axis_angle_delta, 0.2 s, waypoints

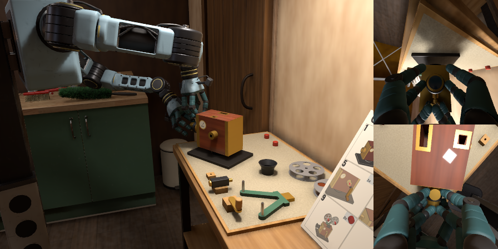R 498 -120 145, 6 -16 -98, -93 -36 0, 16, tips 19 -17 131, 19 15 131, -19 7 129, -19 -7 129. L 494 -88 85, 18 -75 -64, 97 23 0, 36, tips 19 26 131, 19 -26 131, -19 -27 131, -19 27 131. Base. Camera -81 -1028 456, 48 82 -31, 85 -52 -5

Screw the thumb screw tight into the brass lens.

right position: -0.6 -0.1 0.0; rotation: 0.00 0.00 1.00 13.5; gripper: 0.2; thumb: -0.1 0.6 -0.1; index: -0.1 -0.5 -0.1; middle: 0.0 0.2 0.1; ring: 0.0 0.0 0.0
left position: 0.0 0.0 0.0; rotation: 0.82 -0.48 0.31 0.1; gripper: 3.6; thumb: 0.0 0.0 0.0; index: 0.0 0.0 0.0; middle: 0.0 0.1 0.1; ring: 0.0 0.0 0.0
base: 0.0 0.0 0.0
